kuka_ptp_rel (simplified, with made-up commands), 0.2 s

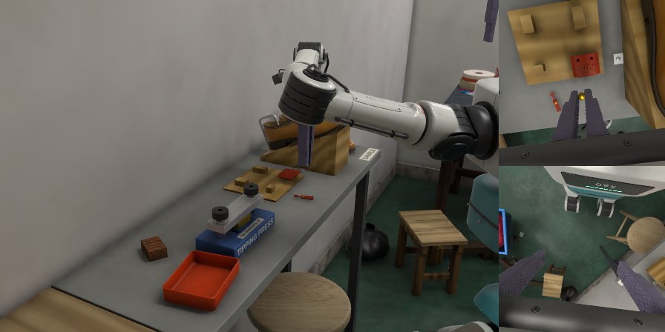R joints 162 9 -112 72 -21 108 -120, 303 -34 365, 0 0 -100, 0 100 0, 128. L joints 32 110 -24 116 -70 92 71, 304 465 73, 0 0 -100, 81 -59 0, 11. Torso joints 200. Base. Camera -880 745 570, 91 -11 -39, -12 -99 0

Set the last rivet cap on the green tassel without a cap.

R: PTP_REL {A1 0.07, A2 0.13, A3 0.01, A4 0.05, A5 0.01, A6 0.05, A7 -0.01}
L: PTP_REL {A1 -13.96, A2 -0.34, A3 18.16, A4 -4.98, A5 2.56, A6 4.20, A7 1.05}
L: GRIP(7.7)
